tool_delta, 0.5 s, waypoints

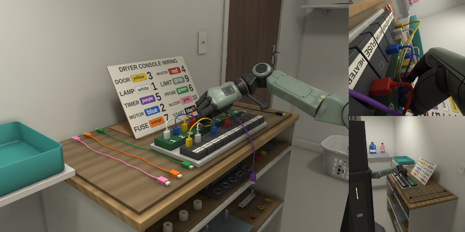R 101 342 976, -57 76 33, -70 -24 -67, 9, tips 18 37 148, 21 77 150, 8 52 88, -13 48 79. Base. Camera 1267, 0 32 95, 100 0 0

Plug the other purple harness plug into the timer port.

R498501468501491499506t504494501i500500500m501500502r500500500 B500500500
